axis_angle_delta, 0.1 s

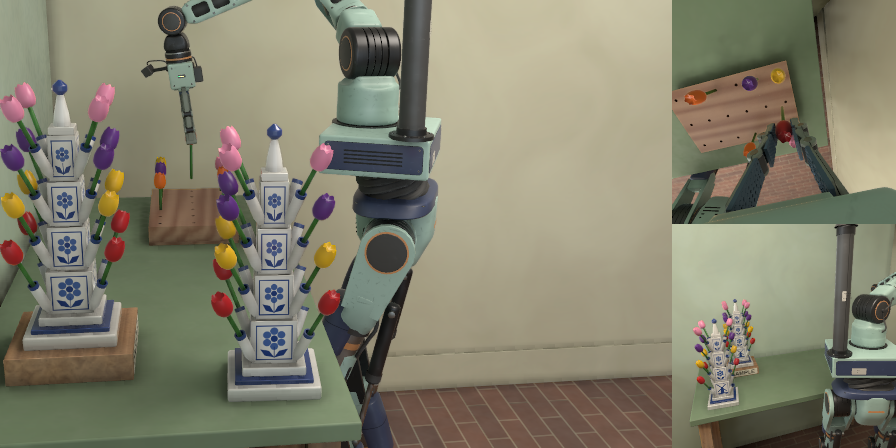R 511 -228 193, -12 -5 -99, 38 -93 0, 25. Base. Camera -264 1878 643, 18 -94 -29, -98 -19 3

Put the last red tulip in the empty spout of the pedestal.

position: -1.9 3.5 2.5; rotation: 0.33 -0.10 0.94 3.2; gripper: 0.0
base: 0.0 0.0 0.0
